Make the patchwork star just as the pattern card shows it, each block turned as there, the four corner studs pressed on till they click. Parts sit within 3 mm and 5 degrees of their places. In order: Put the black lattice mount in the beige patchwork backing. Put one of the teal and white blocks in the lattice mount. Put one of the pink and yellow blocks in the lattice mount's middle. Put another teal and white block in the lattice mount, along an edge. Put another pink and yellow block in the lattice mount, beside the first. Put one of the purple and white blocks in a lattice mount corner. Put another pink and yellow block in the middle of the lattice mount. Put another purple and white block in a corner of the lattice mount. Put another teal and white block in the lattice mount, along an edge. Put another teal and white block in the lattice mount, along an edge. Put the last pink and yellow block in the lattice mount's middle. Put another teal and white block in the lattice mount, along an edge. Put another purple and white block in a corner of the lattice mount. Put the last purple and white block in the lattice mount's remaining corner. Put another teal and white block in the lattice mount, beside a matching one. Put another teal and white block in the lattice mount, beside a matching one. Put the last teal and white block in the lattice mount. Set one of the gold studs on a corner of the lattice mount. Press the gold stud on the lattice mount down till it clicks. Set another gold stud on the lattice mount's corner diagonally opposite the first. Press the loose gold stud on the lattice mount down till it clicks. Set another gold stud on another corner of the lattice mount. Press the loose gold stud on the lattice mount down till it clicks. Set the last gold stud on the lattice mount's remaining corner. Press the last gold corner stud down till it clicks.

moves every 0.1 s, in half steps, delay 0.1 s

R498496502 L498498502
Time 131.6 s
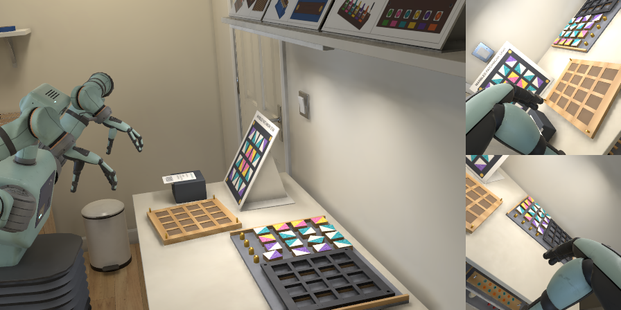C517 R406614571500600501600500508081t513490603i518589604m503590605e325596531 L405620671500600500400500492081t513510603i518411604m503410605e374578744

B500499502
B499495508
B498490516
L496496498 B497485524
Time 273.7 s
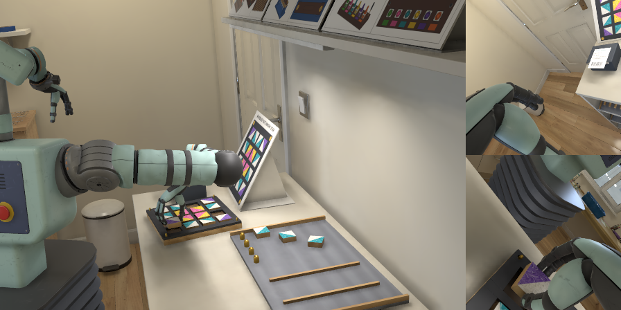C517 R443666632499600500406499465035t513515605i518563605m504563605e488610576 L364586657500600500477500403081t513510603i518411604m503410605e284533631

R496512499500498500500
R494518498
R496518499501498498500
R498512499
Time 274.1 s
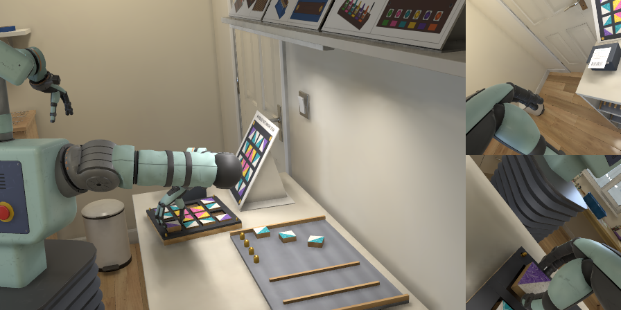C517 R443670632500600500407500464035t513515605i518563605m504563605e487612576 L364586658500600500477499403081t513510603i518411604m503410605e284533631

R498508499
hold
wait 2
Rt500507499i500496499m500498499
R499498497t499500500i500500501m500499500
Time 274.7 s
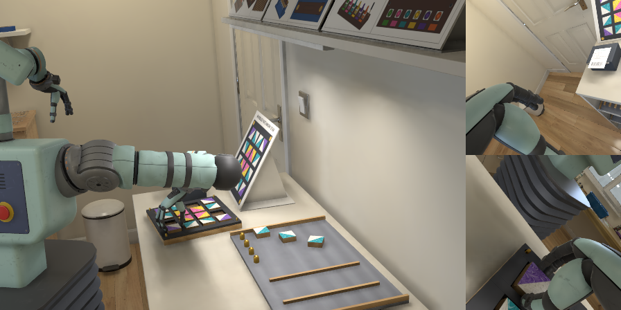C517 R443671632500600500407500463035t513515605i518563605m504563605e487612577 L364586657500600500477499403081t513510603i518411604m503410605e284533631

Rt500499500i500501500m500501500
Rt500499500i500502500m500502500
Rt500499500i500503500m500503500
Rt500499500
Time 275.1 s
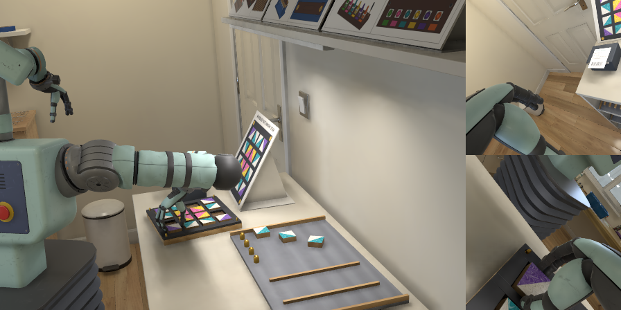C517 R443671632500600500407500463039t513513605i518564605m504564605e487612576 L364586657500600500477499403081t513510603i518411604m503410605e284533631

R496498499t500498500i500503500m500502500
hold
R498492499
R498480499i500502500
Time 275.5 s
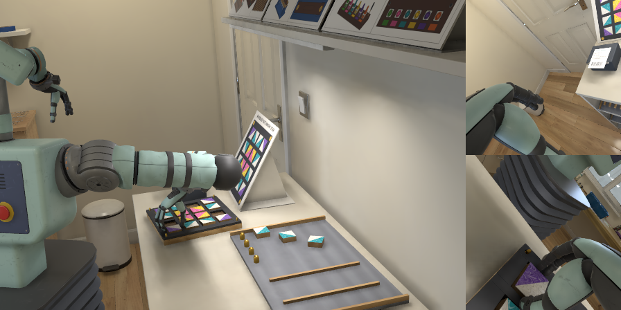C517 R443671632500600500407500463043t513511605i518566605m504566605e487612577 L364586657500600500477499403081t513510603i518411604m503410605e284533631

R501470498t500501500i500500499
R508468497i500499500
R528468494500502500500
R556470489498504499500
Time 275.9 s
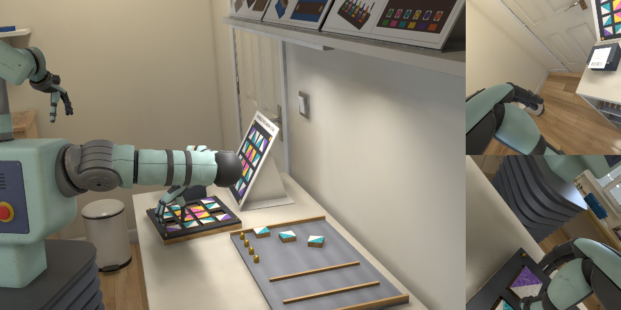C517 R445665632500600500407500464042t513512605i518567605m504567605e488608575 L364586657500600500477499403081t513510603i518411604m503410605e284533631

R584476483498504499500
R604484480500506500500
R614492477500506500500
R619500475500506500500
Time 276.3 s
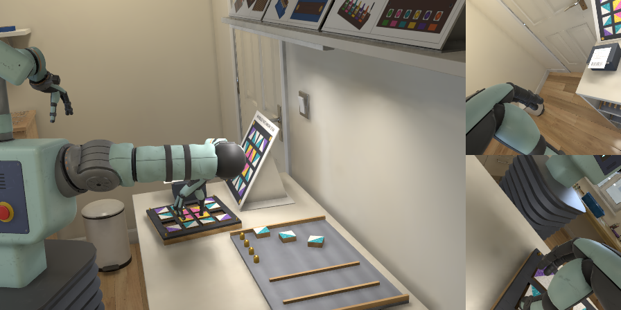C517 R465661628499600500405499468042t513512605i518566605m504567605e490600568 L364586657500600500477500403081t513510603i518411604m503410605e284533631

R618506477499506497500
R617512479499506497500
R613516479499506497500
R607520479499506497500
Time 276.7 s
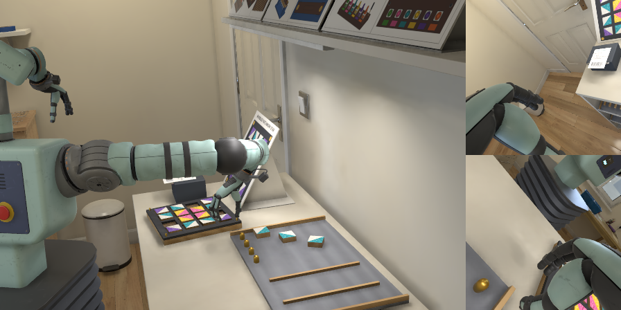C517 R491664623499600500404499472042t513512605i518566605m504567605e490600568 L364586657500600500477500403081t513510603i518411604m503410605e284533631

R584518481499504497500
R554512489500502496500
R528506494
hold
